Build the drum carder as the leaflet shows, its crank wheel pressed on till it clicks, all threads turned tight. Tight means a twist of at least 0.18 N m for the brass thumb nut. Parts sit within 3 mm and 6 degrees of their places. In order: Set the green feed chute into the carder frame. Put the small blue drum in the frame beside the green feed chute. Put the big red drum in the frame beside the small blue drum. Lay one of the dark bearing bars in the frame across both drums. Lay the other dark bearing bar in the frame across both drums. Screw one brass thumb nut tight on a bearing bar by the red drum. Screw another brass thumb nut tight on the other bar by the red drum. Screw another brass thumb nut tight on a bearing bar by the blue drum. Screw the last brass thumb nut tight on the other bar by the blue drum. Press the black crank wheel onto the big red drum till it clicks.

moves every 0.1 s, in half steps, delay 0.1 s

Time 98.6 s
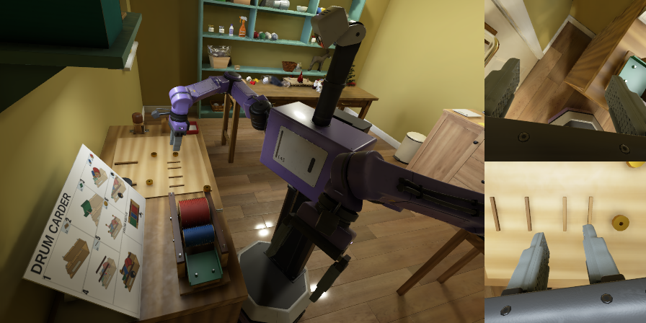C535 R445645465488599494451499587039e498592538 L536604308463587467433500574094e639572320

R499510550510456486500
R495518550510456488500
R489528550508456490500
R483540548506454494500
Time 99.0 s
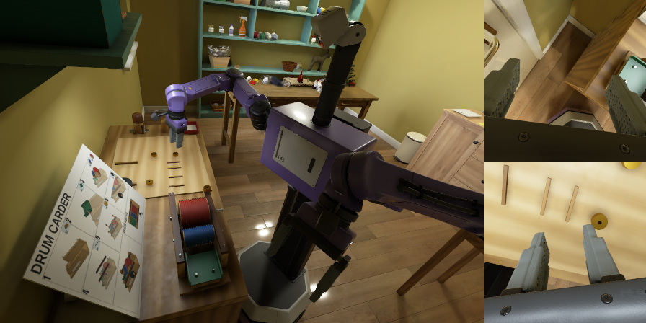C535 R444647474497600498429499570039e500589539 L536604308463587467433500574094e639572320

R478548546504454496500
R474550542502456498500
R476548538500462500500
R482538530500470500500
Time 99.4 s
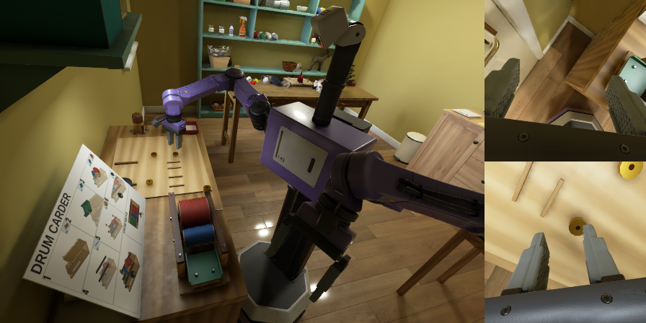C535 R441656482500600500412500548039e501588539 L536604308463587467433500574094e639572320

R488526520500478502500
R494514510
hold
R500500500500500500500
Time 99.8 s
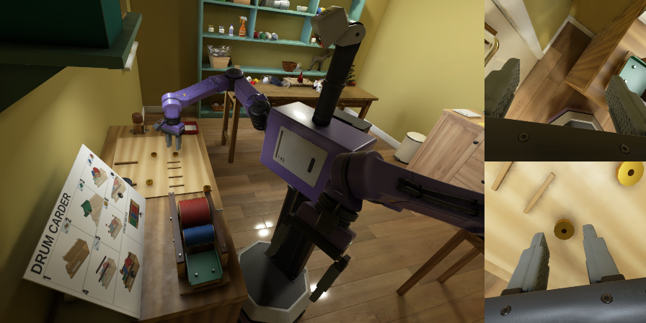C535 R439660486500600500407500536039e501589539 L536604308463587467433500574094e639572320

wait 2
R504512504500502500500
R508524508500504500500
R508542508
R506550504
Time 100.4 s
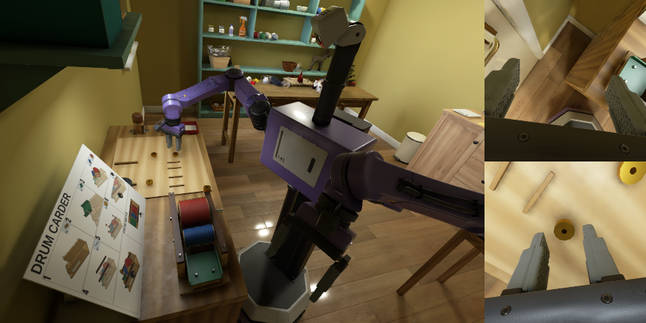C535 R439662486500600500407500537039e502589539 L536604308463587467433500574094e639572320

R502550502e488504494
R500538500e490498494
R500522500e494498496
hold
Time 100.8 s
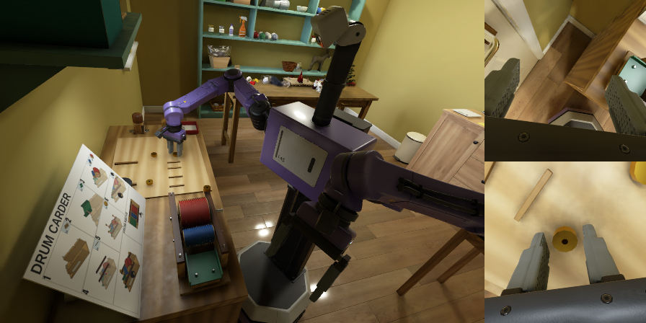C535 R440670487500600500408500538039e500589539 L536604308463587467433500574094e639572320

hold
hold
R500500500500500500478
hold
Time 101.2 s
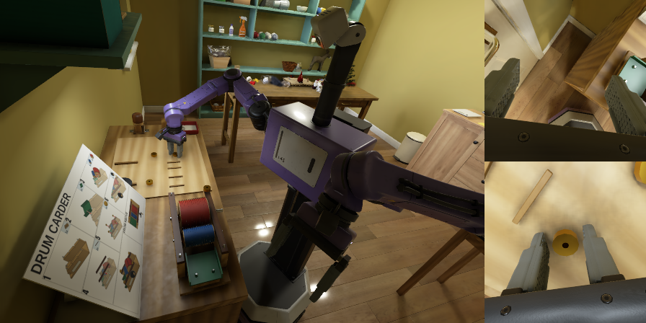C535 R440672487500600500408500538039e500589539 L536604308463587467433500574094e639572320

hold
hold
R500500500500500500492
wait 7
R500482496500496500500
R502462488500492500500
R506448472500480500500
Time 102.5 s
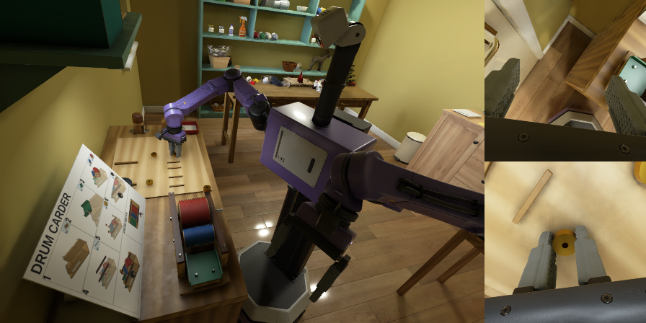C535 R440671487500600500407500538024e500589539 L536604308463587467433500574094e639572320

R512444454500468500500
R513446442500460502500
R513450438500456504500
R511460442500456508500
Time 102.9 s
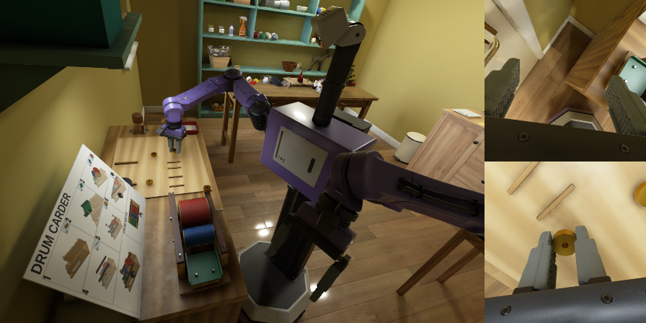C535 R441661480499600500402499522024e499589538 L536604308463587467433500574094e639572320

R509468444500456512500
R507474446502458518500
R505478446500460520500
R505482448500460522500
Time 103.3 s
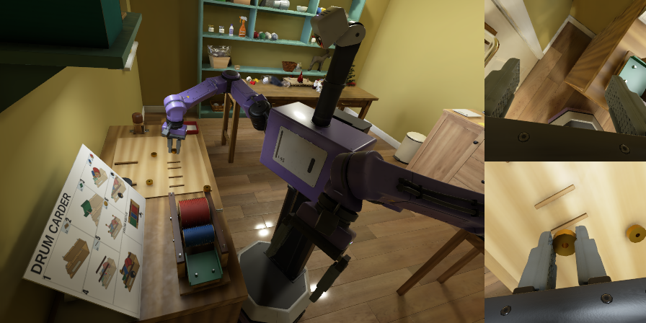C535 R443655470492600500400492495024e496591537 L536604308463587467433500574094e639572320

R505482448500460522500e490500494
R507482446500460520500e486498490
R509482446500460518500e482504486
R509482444502458516500
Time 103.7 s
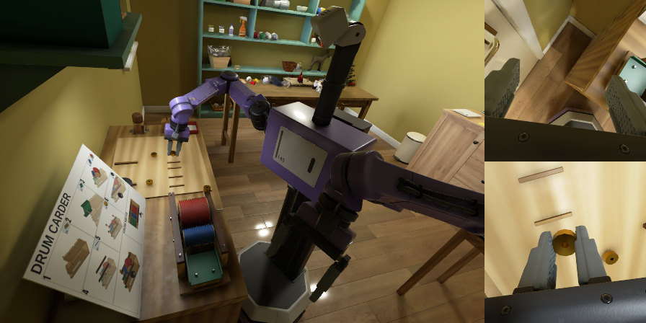C535 R443652460480598497407480471024e494591536 L536604308463587467433500574094e639572320

R509482444502456514500
R509482442504456512500
R511482442504456510500
R511480442506456508500
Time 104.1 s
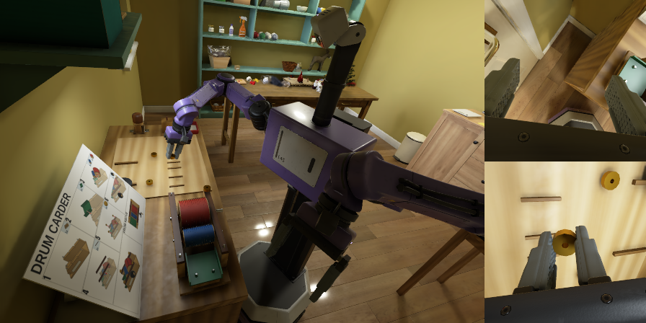C535 R445649450472596492420473447024e490594533 L536604308463587467433500574094e639572320

R513480440506456504500
R513482440506456502500
R513482440508456500500
R513482442508456498500
